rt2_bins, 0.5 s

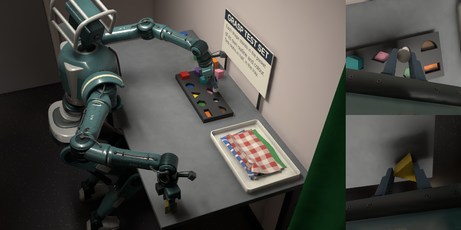R 170 -666 38, 0 1 -100, 7 -100 -1, 41. L 588 -142 109, 36 -18 -92, -41 -91 1, 25. Base. Camera -117 -1516 1247, 25 71 -66, 94 -33 0

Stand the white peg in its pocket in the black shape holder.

0 128 128 128 128 128 128 183 126 120 102 128 128 128 255 128 128 128
